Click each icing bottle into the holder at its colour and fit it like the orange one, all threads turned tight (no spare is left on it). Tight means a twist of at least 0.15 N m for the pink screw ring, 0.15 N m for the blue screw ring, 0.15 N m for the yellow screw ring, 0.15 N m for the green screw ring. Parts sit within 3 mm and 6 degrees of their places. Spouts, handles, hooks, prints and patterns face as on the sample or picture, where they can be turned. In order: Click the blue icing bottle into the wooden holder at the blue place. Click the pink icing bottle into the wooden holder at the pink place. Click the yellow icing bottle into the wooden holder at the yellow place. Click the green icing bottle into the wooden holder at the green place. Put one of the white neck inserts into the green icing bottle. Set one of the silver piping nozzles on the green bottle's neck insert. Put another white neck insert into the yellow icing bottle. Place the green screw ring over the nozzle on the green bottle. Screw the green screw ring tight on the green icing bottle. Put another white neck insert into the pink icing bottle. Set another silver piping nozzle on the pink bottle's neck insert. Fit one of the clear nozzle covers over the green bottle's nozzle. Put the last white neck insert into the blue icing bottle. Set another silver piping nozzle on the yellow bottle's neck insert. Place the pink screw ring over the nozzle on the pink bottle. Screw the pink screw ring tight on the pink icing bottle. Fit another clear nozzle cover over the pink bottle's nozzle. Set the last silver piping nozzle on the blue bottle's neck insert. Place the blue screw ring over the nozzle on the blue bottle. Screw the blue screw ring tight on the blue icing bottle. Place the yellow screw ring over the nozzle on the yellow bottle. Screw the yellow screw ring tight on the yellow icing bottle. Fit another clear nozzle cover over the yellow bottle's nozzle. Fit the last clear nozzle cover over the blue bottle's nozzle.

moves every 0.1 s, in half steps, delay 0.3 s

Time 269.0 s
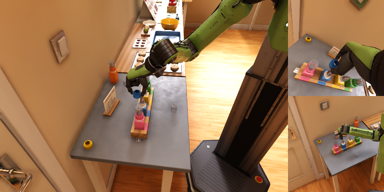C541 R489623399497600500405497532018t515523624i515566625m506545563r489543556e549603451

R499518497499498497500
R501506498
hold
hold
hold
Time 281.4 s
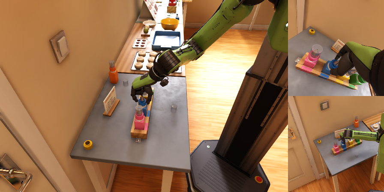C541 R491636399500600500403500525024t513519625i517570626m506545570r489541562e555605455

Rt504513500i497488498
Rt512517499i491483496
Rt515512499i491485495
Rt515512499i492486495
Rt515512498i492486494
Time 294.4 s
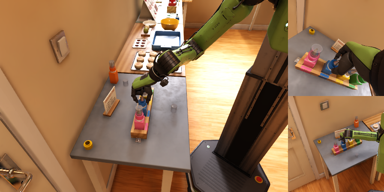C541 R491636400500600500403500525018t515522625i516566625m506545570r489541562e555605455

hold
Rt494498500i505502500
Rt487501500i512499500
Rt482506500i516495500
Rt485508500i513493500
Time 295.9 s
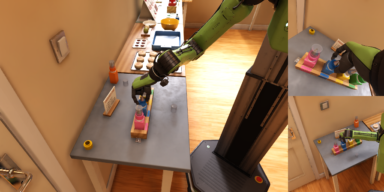C541 R491636400500600500403500525011t503527625i529562626m506545570r489541562e555605455

Rt513519495i495482494
hold
Rt504500499i498500500
Rt502497499i498503500
Rt502496500i499504500
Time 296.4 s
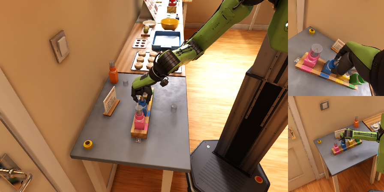C541 R491636400500600500403500524018t515523625i516566626m506545570r489541562e555605455

Rt498497500i502503500
Rt490500500i509500500
Rt484504500i515496500
Rt484508500i515493500
Rt491509500i508492499
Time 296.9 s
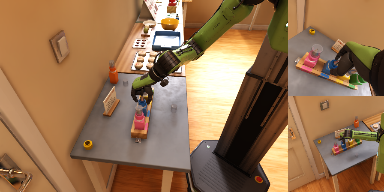C541 R491636399500600500403500524024t512518625i518570626m506545570r489541562e555605455

Rt502513500i499488498
Rt511517498i492484495
Rt513517497i491483494
Rt515511499i492486495
Rt515511499i492486495
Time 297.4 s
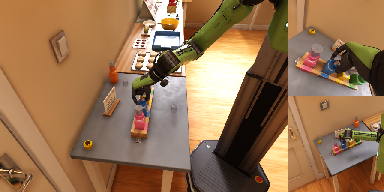C541 R491636399500600500403500525008t499530625i531560625m506545570r489541562e555605455

Rt515511498i491486494
Rt516513497
Rt517514496i492485493
Rt517515495i493484493
Rt517516495i493484493
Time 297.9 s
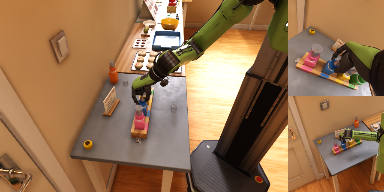C541 R491636399500600500403500524011t502527624i527562626m506545570r489541562e555605455

Rt517517496
Ri497483494
Rt512512498i498487496
Rt511501500i498498499
Rt511493501i498505500
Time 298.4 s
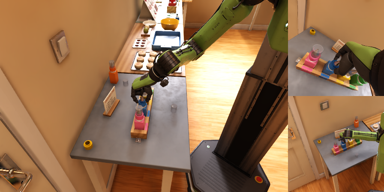C541 R491636399500600500403500524015t505525623i517565625m506545570r489541562e555605455

hold
Rt505496500
Ri500501500
Rt499499500i501500500
Rt500501500i500501500
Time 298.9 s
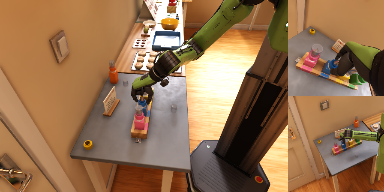C541 R492636399500600500403500524024t516518624i515570625m506545570r489541562e555605455

R500500500t500502500i500502500m500500502r500500501
Rt499502500r501499504
Rt499502500i500502500m500500502r501499504
Rt500493500i500509500m500500502
Rt500490500i500511500
R500494500m500499502
R500486500500504500500
R500470500500510500500
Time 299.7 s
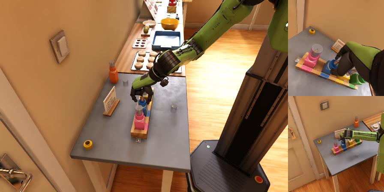C541 R491636399500600500403500525030t515516624i515578625m506544573r490540566e555605455

R501448498500516500500
R492442494500514500500
R476454482500508500500
R453474468501498498500
R431490454499488497500
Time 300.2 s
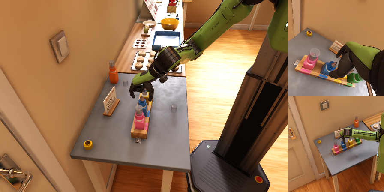C541 R491630400500600500405500531038t515510624i515584625m506544575r490540566e552604453

R416500444499480497500
R411506440501478498500
R410508439501476498500
R410510439500476500500
R411512440500476500500
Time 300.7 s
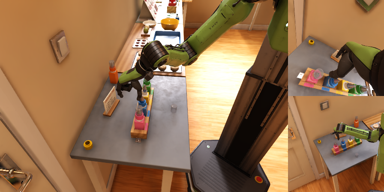C541 R477623390502600500404502527039t515510624i515584625m506544575r490540566e543602438

R411514440500476500500
R417516442499476502500
R423520447498476504500
R433526454497478505500
R442530463497482507500
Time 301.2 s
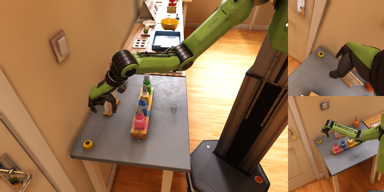C541 R454626374504600501400504505039t515510624i515584625m506544575r490540566e532595417

R459532474497486507500
R478528485497490505500
R491522496
hold
hold
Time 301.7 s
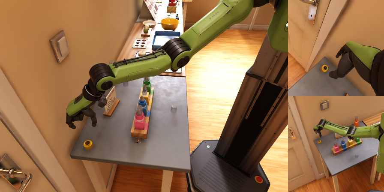C541 R436634362501600500401501486039t515510624i515584625m506544575r490540566e524581402

R502500501
hold
hold
R500504500
R500514500e500514500
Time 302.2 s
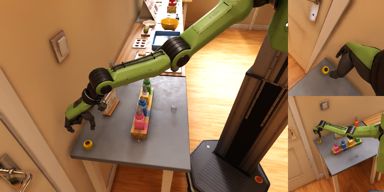C541 R436636361500600500401500485039t515510624i515584625m506544575r490540566e524581402

R501530498e500532500
R500546500e500542500
R500554500e499540497
R500546500e499538497
R501538498e500538500
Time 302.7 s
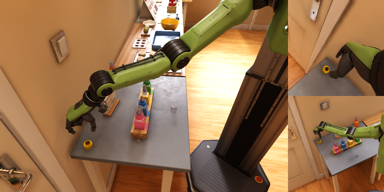C541 R436639362500600500401500485039t515510624i515584625m506544575r490540566e524584402

R501534498e500540500
R500526500e499542502
R500512500e499526502
hold
hold
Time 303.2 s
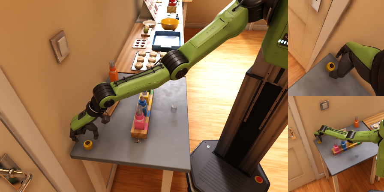C541 R436651361500600500401500485039t515510624i515584625m506544575r490540566e524595402

hold
hold
R497508501t500506500i500495500
R497516501500498500500
R497522501t500506500i500495500
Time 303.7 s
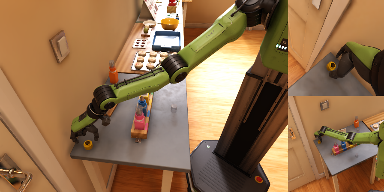C541 R436653361500600500401500485039t515510624i515584625m506544575r490540566e524598402

R498524499500498500500t500504500i500495500
R500522500500498500500t500503500i500495500
R500520500500498500500t500503500i500495500
R500512500500498500500t500503500i500495500
R500504500t500504500i500495500
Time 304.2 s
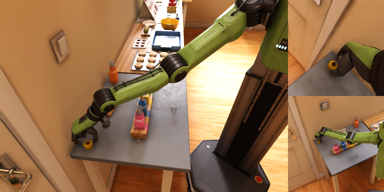C541 R435657362500600500401500484029t515517624i515577625m506544575r490540566e523597401

Rt500504500i500495500
Rt500504500i500495500
Rt500501500i500498500
Rt500505499i500494498m500500499
Rt501512498i502488497m500500497r500500497
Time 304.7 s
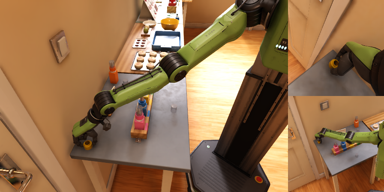C541 R435660362500600500401500483020t515522624i515570625m506543575r490540566e523595400

Rt501517496i502484495
Ri502485496m500500497r500500497
Rt501517496i502484496m500500497r500500497
Rm500500497r500500497
Rm500500497r500500497
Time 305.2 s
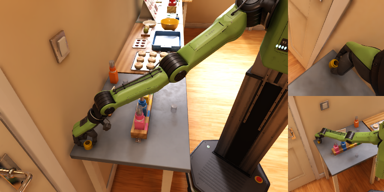C541 R435660362500600500401500483017t515523624i516567625m506544572r490540564e523595400

hold
R501490498m500500497r500501497e500490500
R501474498e500474500
R500462500m500500497e500462500
R502462501r500501499e500460500
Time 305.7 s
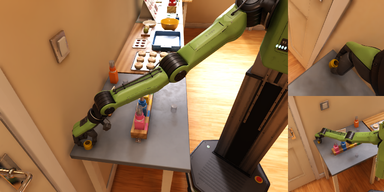C541 R435660362500600500401500483017t515523624i516567625m507544568r490540559e523595400

R502472501e500470500
R500488500m500501499r500501499
hold
hold
hold
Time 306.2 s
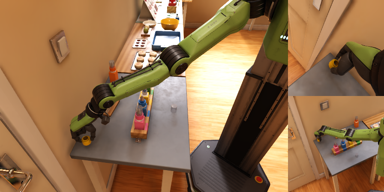C541 R435651362500600500401500483017t515524624i516567625m507544564r490542557e523587400

hold
R510494503502502496500
R519488507504504495500
R531480510504506495500
R542472514504508495500
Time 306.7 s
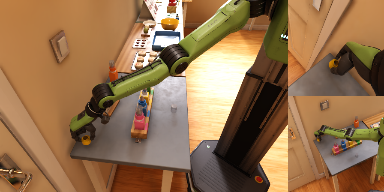C541 R436651362501600500401501484017t515523624i516567625m507545563r490542556e523588400

R554466517504508497500
R560464518502508501500
R567460521498508504500
R571458523498508504500
R569458522496508503500
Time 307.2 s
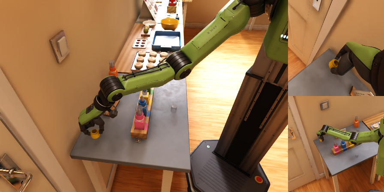C541 R446644365503600503401504489017t515523624i516567625m507545563r490542556e529598407

R562462519496508503500
R545474513
R526484506500502500500
R511492501
hold
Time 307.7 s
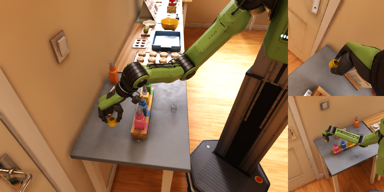C541 R464634372499600500400499496017t515524624i516567625m507545563r490542556e539610422

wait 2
R500500500
B500500496
B500500482
R499500502500502500500 B500500463
R500500504 B500500448
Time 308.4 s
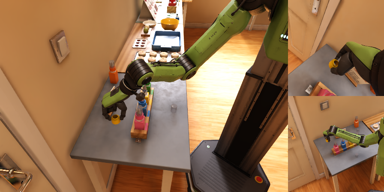C541 R466633372500600500400500497017t515524624i516567625m507545563r490542556e540610423

B500500440
B500500439
B500500445
B500500459
B500500478
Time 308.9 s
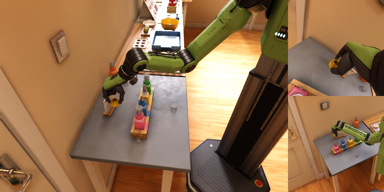C541 R462633404500600500401500516017t515524624i516567625m507545563r490542556e544610440

R499500497
R500500496
hold
hold
hold
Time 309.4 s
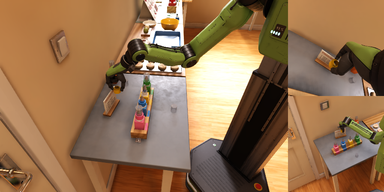C541 R462633418500600500403500524017t515524624i516567625m507545563r490542556e547610447

R506496501
R518492500500502500500
R536486499
R553478501501502498500
R573470504501504498500
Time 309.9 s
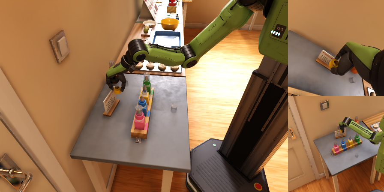C541 R463632417500600500403500524017t515524624i516567625m507545563r490542556e547610447

R587464504
R592466502
R589472503500500500500t503517496i502484495r499501500
R570494503500498500500
R544516501500496500500
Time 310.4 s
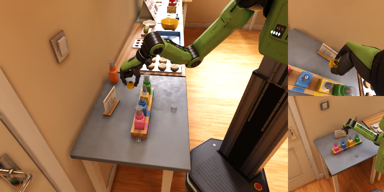C541 R484624418500600500404500526017t515524624i516567625m507545563r490542556e556614454

R521532499499496497500
R507536499499494497500
R501528498t500517496
R500514500
R500504500
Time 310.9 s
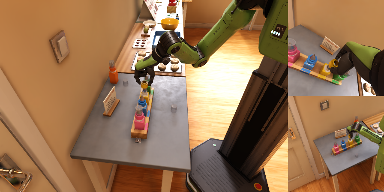C541 R495628419500600500403500523017t517523624i515567625m507545563r489543556e564617459

hold
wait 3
R498502499500498500500
R498506499
R500510500500498500500
R500510500
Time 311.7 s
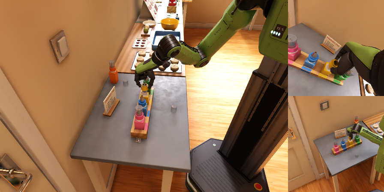C541 R495630419500600500402500522017t516523624i515567625m507545563r489543556e565617459

R500510500500498500500
R500510500
R500510500500498500500
R500508500
R500510500500498500500t499517496
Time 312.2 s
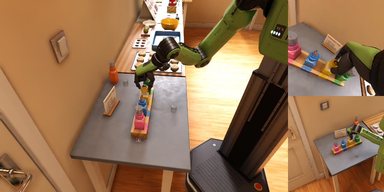C541 R494633419500600500402500520017t516523624i515567625m507545563r489543556e566618459

R500514500500498500500
R499514502
R499500502
hold
hold
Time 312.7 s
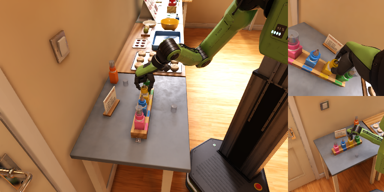C541 R494634418500600500402500519017t514524624i515567625m507545563r489543556e567618460

hold
hold
hold
R501500503
R501498503
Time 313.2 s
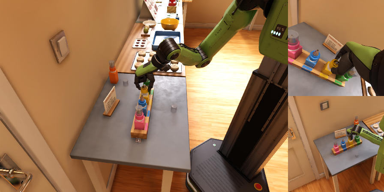C541 R494633418500600500402500519017t514524624i515567625m507545563r489543556e567618460

R499498502t502516496
R499496502500500500500
hold
R500498500
hold
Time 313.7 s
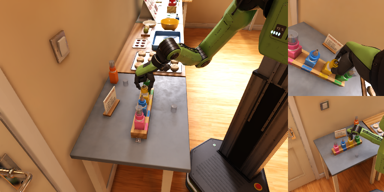C541 R494633419500600500402500519017t515524624i515567625m507545563r489543556e567618460

hold
hold
R501502498
R501506498500498500500
R501510498
R501512498500498500500
R501510498500498500500
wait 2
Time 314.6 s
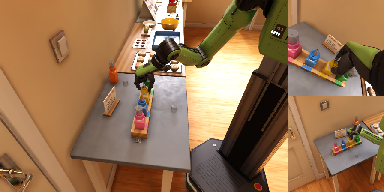C541 R494634418500600500402500518017t515524624i515567625m507545563r489543556e568618460

Rm500500501
Rt500502499i500499499m500500502r500500502
Rt500495500i501505500m500500503r500499502
Rt495496500i505504500r500499502
Rt488500500i511500500m500500502r500499502
Rt483506500i515494500m500500502r500500502
Rt485509500i513492500r500500502
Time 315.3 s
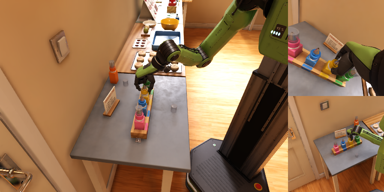C541 R495635418500600500402500517021t514521624i516570625m507545566r489543558e568618460

Rt495510500i506491500
Rt506513500i497487498m500500501
Rt513516498i491484495r500500501
Rt516512500m500500501
Rt516511499i492487495
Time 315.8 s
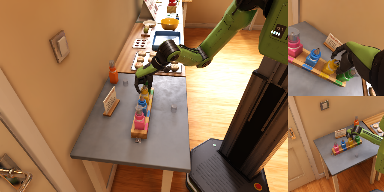C541 R494635418500600500402500517009t496530624i533562625m507545568r489542560e568618460

Ri492487495m500500501
Rt515513497i491487494
Rt516514496i491487494
Rt515516495i491486494
Rt515518495i493485494r500500501
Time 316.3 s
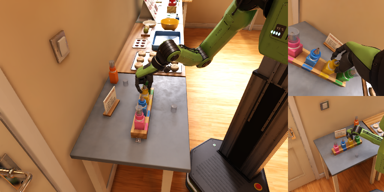C541 R494635418500600500402500517010t501528625i530561625m507545569r489542561e568618460

Rt513519494i494484494
Rt511520494
Rt504500499i496501500
Rt501498499i498503500
Rt501496500i499505500
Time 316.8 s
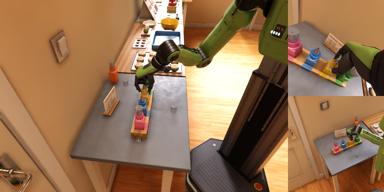C541 R494635419500600500402500517017t514523625i517567625m507545570r489542562e568618460

Rt498497500i501503500
Rt490499500i508501500
Rt483504500i515496500m500500501
Rt482509500i517492500
Rt489510500i510491500
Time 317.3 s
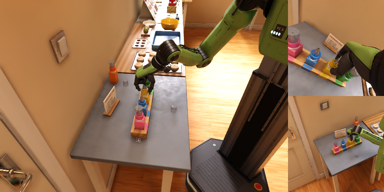C541 R494635418500600500402500517024t515519624i516572625m507545570r489542562e568618460

Rt501513499i501489498
Rt511516499i493485496
Rt514517498i490483494
Rt516511500i492487496
Rt516511499i492487495
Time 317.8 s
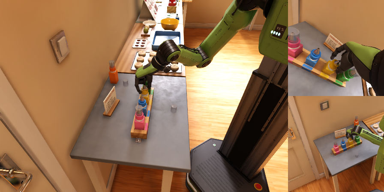C541 R495635418500600500402500517007t497531624i532560625m507545571r489542562e568618460

Rt516512498i491487495
Rt516513497i491487494
Rt516515495i491486493
Rt515517494i492485493
Rt514519494i493484494
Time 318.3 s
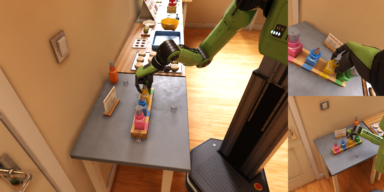C541 R494635418500600500402500517012t502527625i528562626m507545571r489542562e568618460

Rt512520494
Rt509521494
Rt501500499i498502500
Rt500496499i498505500
hold
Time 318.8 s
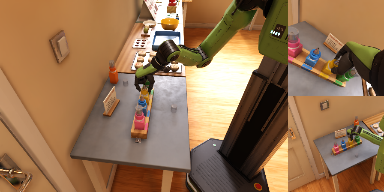C541 R494635419500600500402500517017t516523625i516567625m507545571r489542562e568618460

Rt494498500i505502500
Rt486502500i513498500
Rt481507500i517493500
Rt485509500i514492500
Rt496511500i505490499
